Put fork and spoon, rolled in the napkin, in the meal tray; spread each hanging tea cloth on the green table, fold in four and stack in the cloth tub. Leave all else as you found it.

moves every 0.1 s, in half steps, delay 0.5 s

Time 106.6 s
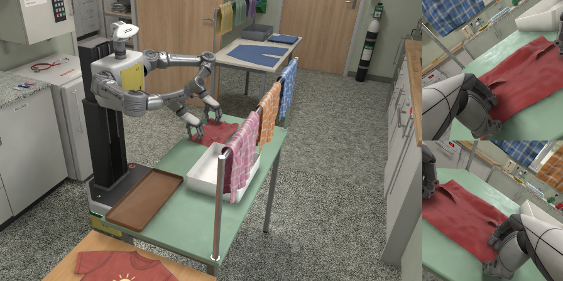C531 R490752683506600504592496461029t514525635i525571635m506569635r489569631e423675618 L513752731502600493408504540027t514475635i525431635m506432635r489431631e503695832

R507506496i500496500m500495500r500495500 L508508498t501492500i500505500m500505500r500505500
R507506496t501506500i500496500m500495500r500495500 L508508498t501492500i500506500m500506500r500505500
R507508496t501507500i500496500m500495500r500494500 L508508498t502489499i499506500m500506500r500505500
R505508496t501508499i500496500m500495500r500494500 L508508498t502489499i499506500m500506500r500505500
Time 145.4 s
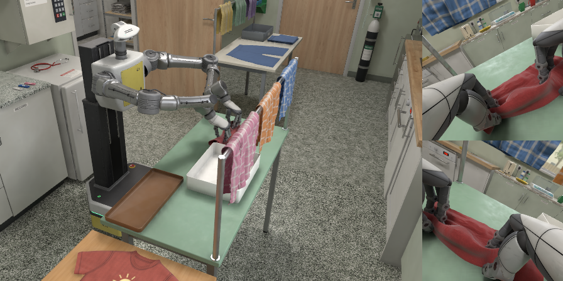C531 R529752682510598515591496460019t514520635i525554636m507558636r489562631e436678630 L542751714496598482408503539003t516464636i525446636m506444636r489448632e506696822

Rt501510498i499496498m500494498 Lt503479493
Rt501510498m500494498r501500500 Lt503479493
Rt501510498 Lt503479493
Rt501510499i499496499 Lt503479493
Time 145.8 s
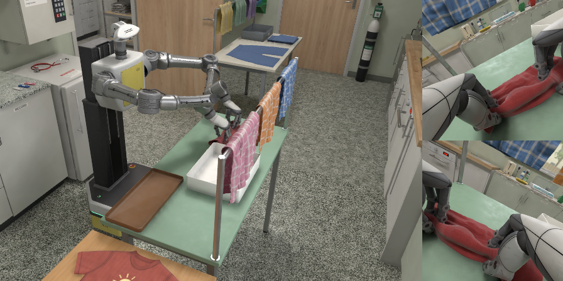C531 R529751682510598515591496460012t515526634i525552635m506557636r489561631e436677630 L542751715496598482408503539002t516463636i525446636m506445636r489448632e506696822

Rt501510499 Lt503479493
Rt501510499 Lt503479493
Rt501510498m500494498 Lt503479493
Rt501510498 Lt503479493
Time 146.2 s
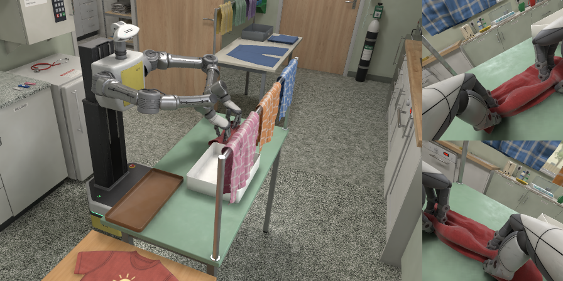C531 R529751682510598515592496460011t515526634i524551634m506556636r489561631e436677630 L542751715496598483408503539002t516463636i525446636m506445636r489448632e506696822

Rt501511498m500493498 Lt503479493
Rt501512498 Lt503479493
Rt501513497i499496498 Lt503479493
Rt502515497m499492497 Lt503479493
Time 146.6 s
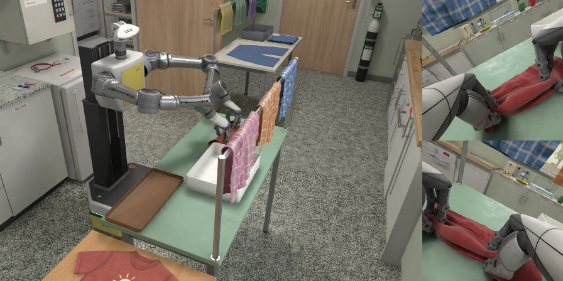C531 R529751682510598515592496460010t515527635i524550634m506556636r489561631e436677630 L542751715496598483408503539002t516463636i525446636m506445636r489448632e506696822

Rt502516497i499495498 Lt503479493
Rt502516497r500499500 Lt503479493
Rt502516496i498494498m499492496 Lt503479493
Rt502518496m499491496 Lt503479493
Rt502518496r500498499 Lt503479493
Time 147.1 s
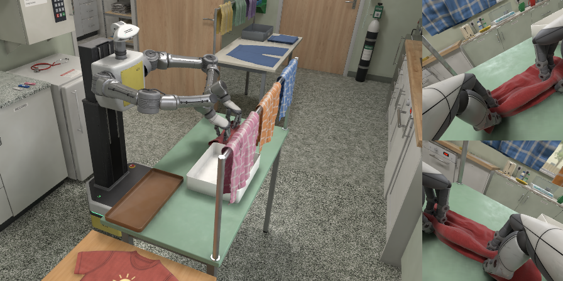C531 R529750682510598515592496460008t515528634i524549634m507555637r489561631e436677630 L542751715496598483408503539002t516463635i525446636m506445636r489448632e506696822

Rt502518496 Lt503479493
Rt502522494i498493497m499490495 Lt503475492i497513495m500507497
R498508501t502523493i498492496 L500498500t503473491
R498504501t502524493 L500496500t503473490i496514494m499507496
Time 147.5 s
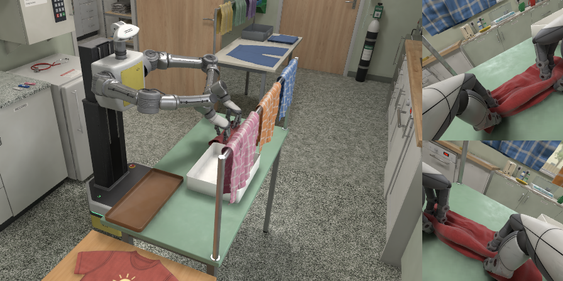C531 R529750682510598515592496460007t515529634i524548634m507555637r489561631e436677630 L542751715496598483408503539002t516463635i525446636m506445636r489448632e506696822

R498500501t502523493 L500492500t503472490m499508496e501488497
R498494501t502522494i496493497 L500486500t503472490e501488497
R498488501t502520494 L498482501t503473490e501490497
R498482501t502519494 L498480501t503473490
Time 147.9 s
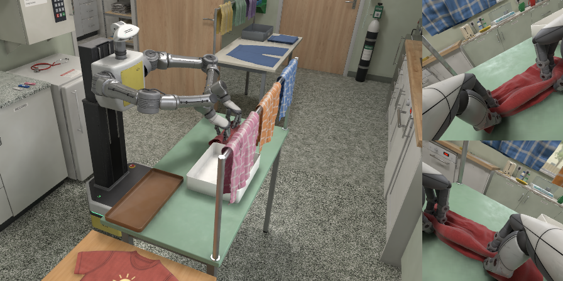C531 R529750682510598515592496460006t515529635i525548634m507555637r489560630e436677630 L542751714496598483408503539002t516463636i527447635m507445636r489448632e506696822

R498478501t502519494 L498478501t503473490
R498480501t502519494 L498480501t503473490
R498482501t502519494 L498482501t503473490
R497484499t502519494 L497486499t503473490
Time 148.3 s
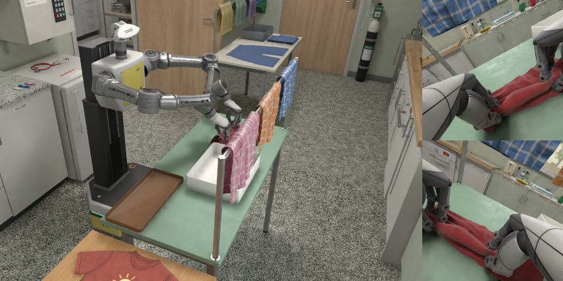C531 R529749682510598515592497460000t516534634i525549634m506552636r489560630e436676630 L543749714496598483408503539001t516463636i527446636m507445636r489447632e506693822

R497488499t502519494 L497490499t503473490
R498492501t502519494 L497494499t503473490
Rt502519494 L498496501t503473490
Rt502519494 Lt503473490
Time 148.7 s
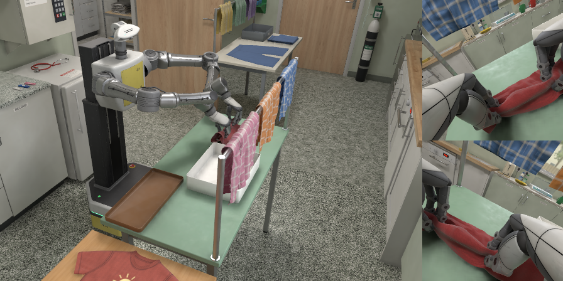C531 R529746682510598515591496460000t516534634i525549634m506552636r489559630e435674630 L543746715496598483408503539001t516463636i527446636m507445636r489447632e506691822

Rt502519494 Lt503473490
Rt502519494 Lt503473490
Rt503525490i496488494m499491495r500498500 L498496501t504467486i494517492m499509495
R496494501t503529489i495486493m499490495r500498499 L498494501t505463484i493519491m499511494
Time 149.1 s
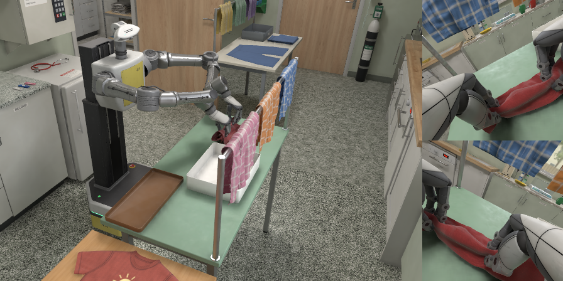C531 R529744682510598515591496460000t516534634i525549634m506552636r489559630e435673630 L543744714496598483408503539001t516463636i527446636m507445636r489447632e506691822

R496490501t503529488 L498490501t505463484
R497486499t503529488i496484492r500498499 L497488499t505463484
R497484499t503529488i495485492r500499500 L497484499t505463484
R497480499t503529488 L498480501t505463484
R498480501t503529488 L498478501t505463484
R498480501t503529488r500498500 L496480501t505463484
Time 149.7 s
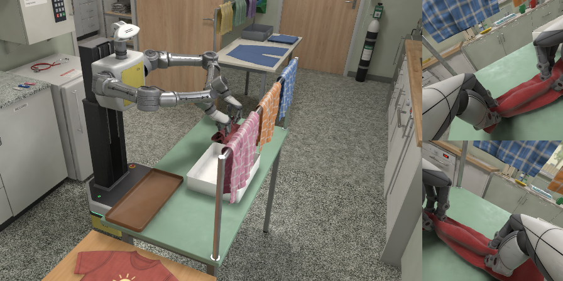C531 R529744682510598515591496460000t516535634i524550634m504551636r489558630e435673629 L543744714496598483408503539001t516462635i524445636m508445636r489447632e506690822

R497484499t503528488 L498484501t505463483i494521490
R497488499t503528488r500498499 L498488501t505463483
R498492501t503528488r500497499 L498492501t505463483
Rt503528488 Lt505463484
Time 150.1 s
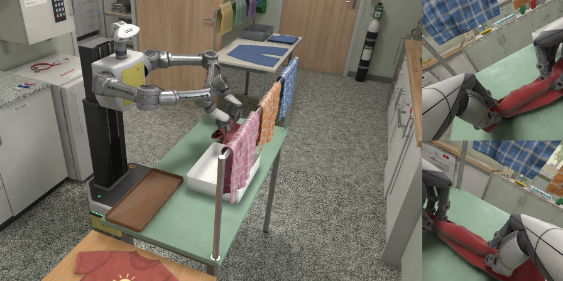C531 R529741682510598515592496460000t516536633i525550634m504551636r489558630e435671629 L543741714496598483408503539001t516462636i525445636m509445636r489447632e506688822

Rt503528488r500498499 Lt505463484
Rt503528488r500498499 Lt505463484
Rt503528488 Lt505463483
R496498499t503528488 Lt505463483
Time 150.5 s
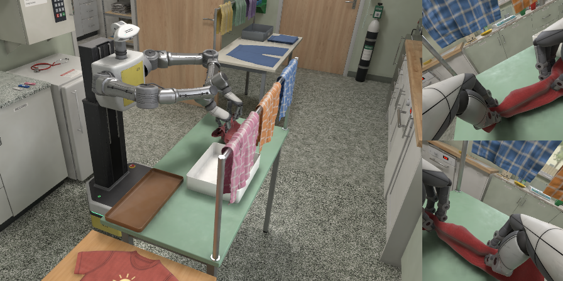C531 R529738682510598515591496460000t516536633i525550634m504551636r489557630e434670629 L543738714496598483408503539000t516462636i526445636m509445636r489447632e506687822

R494492500t503528489 L496492501t505463483
R490486503t503528489 L490486503t505463483
R484478507t503528488 L484478507t505463483
R476470510t503528488 L476470510t505463483
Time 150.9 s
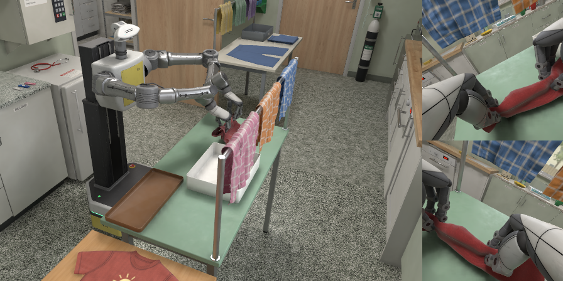C531 R529738682510598515591496460000t516536633i525550634m504551636r488557630e434670629 L543738714496598483408503539000t516462636i526445636m509445636r489447632e506687822

R466468513t503528488 L466468513t505463483e497480511
R455470517t503528488 L455470517t505463483e495476518
R448478521t503528489e485478494 L448478521t505463483
R444486522t503528489 L445486524t505463483
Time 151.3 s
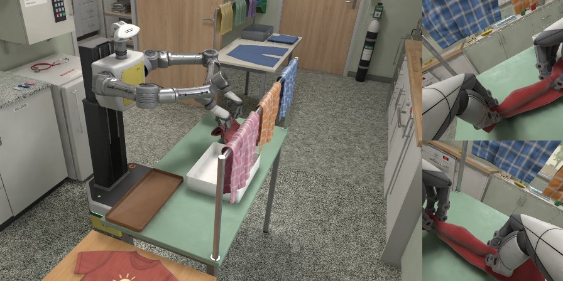C531 R528737682510598515591496460000t516536633i525550634m504551636r488557630e434669629 L542737715496598483408503539000t516462636i526445636m509445636r489447632e506686823

R447484524t503528488 L447484524t505463483
R443490525t503528488 L442492523t505463483
R445492524t503528488 L444492522t505463483
R444494522t503528489 L444494522t505463483
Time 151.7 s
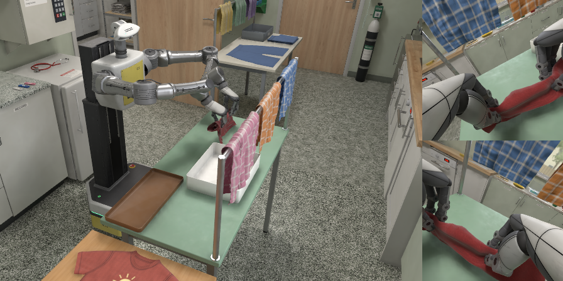C531 R521731685511598515591496460000t516536633i525550634m504551636r488557630e430664627 L535731718496598482408504539000t516462636i526445636m509445636r489447632e505682828

R446496522t503528489 L448494521t505463483
R454496519t503528488 L454496519t505463483
R465496516t503528488 L463498514t505463483
R474498511t503528488 L474500511t505463483
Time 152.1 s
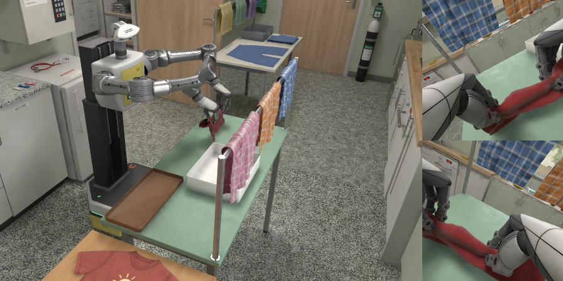C531 R510729690511598515591496460000t516536633i525550634m504551636r488557630e427660626 L523729723496598482408504539000t516462636i526445636m509445636r489447632e503680832

R485498505t503528489 L485498507t505463483
Rt503528489 L492498502t505463483
Rt503528488 Lt505463483
Rt503528488 Lt505463483
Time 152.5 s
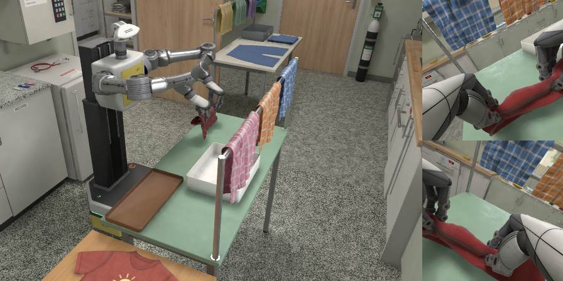C531 R500728694511598515591496460000t516536633i525550634m504551636r488557630e426658625 L514728727496598482408504539000t516462636i526445636m509445636r489447632e502680835

R496498501t503528488 Lt505463483
Rt503528489 Lt505463483
Rt503528489 Lt505463483
Rt503528488 Lt505463483
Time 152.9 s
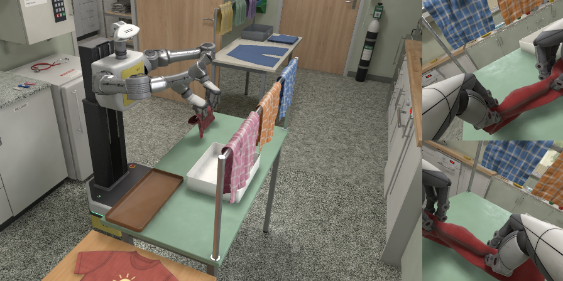C531 R497728695510598515591496460000t516536633i525550634m504551636r488557630e426658625 L511728728496598482408503539000t516462636i526445636m509445636r489447632e502680836

Rt503528488 Lt505463483
Rt503528488 Lt505463483
Rt503528489 Lt505463483
Rt503528489 Lt505463483
